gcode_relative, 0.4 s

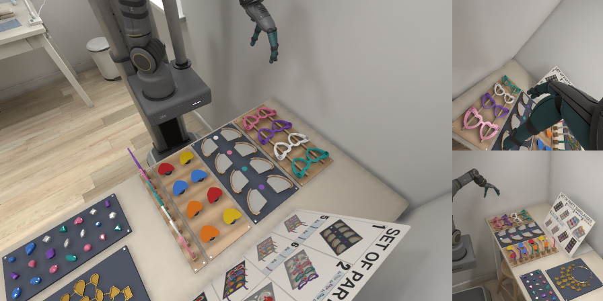R 385 262 1106, 0 0 -100, 100 0 0, 81, tips 13 -10 103, 20 89 104, 5 90 105. Base. Camera 830 -128 1434, -50 29 -82, 52 85 -2

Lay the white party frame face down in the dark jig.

G91 G1 X5.1 Y-2.8 Z-23.4 A-0.4 B5.5 C-0.8 S80.6
